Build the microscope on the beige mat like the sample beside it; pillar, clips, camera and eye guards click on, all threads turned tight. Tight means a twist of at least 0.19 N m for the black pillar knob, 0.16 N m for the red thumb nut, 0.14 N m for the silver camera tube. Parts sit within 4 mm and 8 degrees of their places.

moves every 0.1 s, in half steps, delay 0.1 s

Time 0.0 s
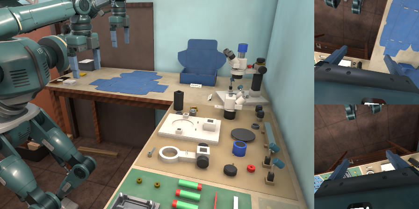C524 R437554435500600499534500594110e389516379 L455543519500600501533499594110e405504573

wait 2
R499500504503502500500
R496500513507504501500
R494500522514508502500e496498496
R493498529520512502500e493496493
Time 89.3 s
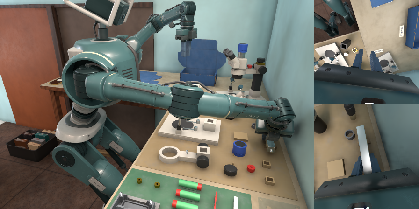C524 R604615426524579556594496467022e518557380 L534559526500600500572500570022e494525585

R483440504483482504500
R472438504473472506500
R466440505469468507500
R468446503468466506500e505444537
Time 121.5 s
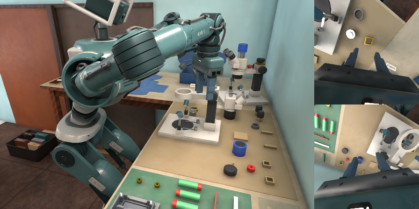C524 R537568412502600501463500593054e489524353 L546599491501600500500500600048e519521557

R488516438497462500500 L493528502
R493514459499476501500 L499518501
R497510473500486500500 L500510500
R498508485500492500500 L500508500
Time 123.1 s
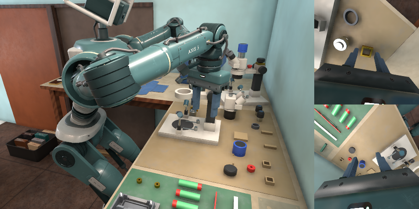C524 R535573395502600501434501575054e479532344 L544616492500600500500500600048e523528556

hold
L500504500
L500500500
L500500500500502500460
L500500500500502500460
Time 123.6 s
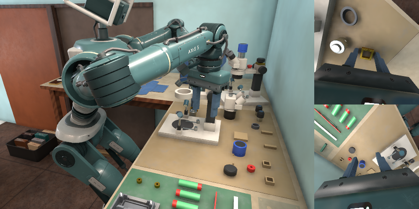C524 R535573395502600501434501575054e479532344 L544618492500600500500500600048e523529555

L500500500500500500460
L500500500500500500465
hold
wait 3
L500474500e492480500
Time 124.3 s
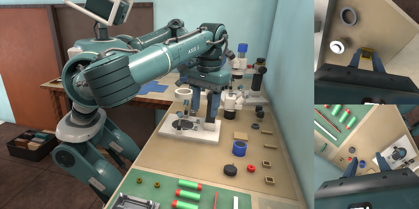C524 R535573395502600501434501575054e479532344 L544618492500600500501500600033e523529555

L501444501
L500418500501504499500
L500402497500508500500
L502398489500510500500
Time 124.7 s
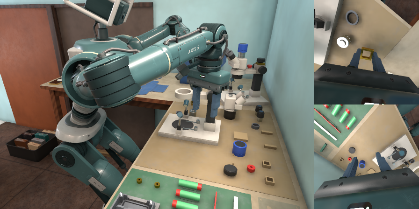C524 R535573395502600501434501575054e479532344 L544605492501600500503500600033e519522558

L504400477500510500500e484460485
L506414452501512501500e496462459
L510426429501512501500e509470436
L512438414500512500500e515476423
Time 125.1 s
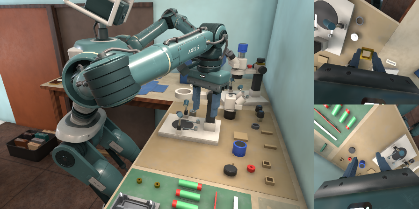C524 R534573395502600501434501575054e479532344 L545584484500600500511500599033e518514550

L513446410500512500500e515482420
L513448407500514500500e512486414
L513448407500512500500e508490413
L512448409499510499500e504492412
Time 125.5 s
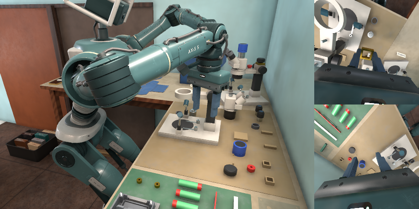C524 R535573395502600501434501575054e479532344 L547573467500600501519499598033e520511536

L511450413499510499500e498496412
L511458427500510500500e496500421
L509466439e493502432
L507478450499504499500e495506445
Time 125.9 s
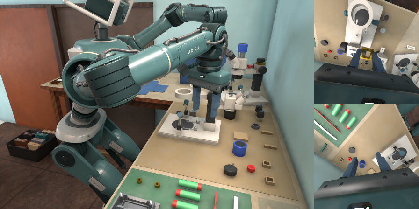C524 R535573395502600501434501575054e479532344 L550562447499600501527500596033e520510514

L506492460499504499500e496510456
L507510471e500510470
L505522483500502500500
L501520493
